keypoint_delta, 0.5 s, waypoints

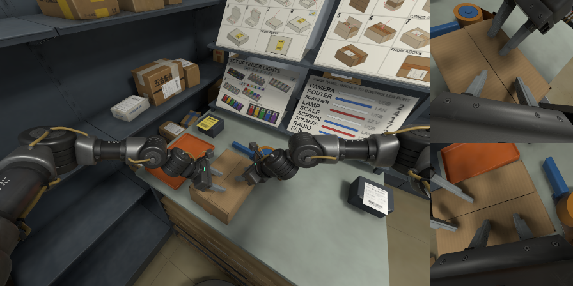R 112 577 401, -42 82 40, 68 0 73, 50. L 22 578 366, 71 70 10, 13 1 -99, 60. Base. Head 0 45. Camera 697, 0 71 71, 100 0 0

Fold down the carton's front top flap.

R502460509504500504497500497 L500506499499502493498503502 B500500500
